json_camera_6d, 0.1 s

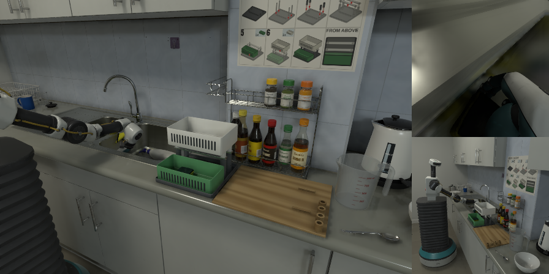R -441 169 1370, 12 93 33, -98 5 22, 69, tips 15 3 124, 24 88 126, 6 87 126, -10 41 66, -21 39 59. Base. Camera 1376, -1 -92 -38
{"arm": {"position": [-0.441, 0.169, 1.370], "rotation": [-0.185, 0.351, -0.918, -0.975, 0.050, 0.216], "gripper": 0.069, "thumb": [0.015, 0.003, 0.124], "index": [0.024, 0.088, 0.126], "middle": [0.006, 0.087, 0.126], "ring": [-0.010, 0.041, 0.066], "little": [-0.021, 0.039, 0.059]}, "base": [0.000, 0.000, 0.000]}

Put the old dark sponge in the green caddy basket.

{"arm": {"position": [-0.441, 0.169, 1.370], "rotation": [-0.185, 0.351, -0.918, -0.975, 0.050, 0.216], "gripper": 0.057, "thumb": [0.016, 0.016, 0.124], "index": [0.023, 0.084, 0.126], "middle": [0.006, 0.083, 0.125], "ring": [-0.010, 0.041, 0.063], "little": [-0.021, 0.039, 0.056]}, "base": [0.000, 0.000, 0.000]}
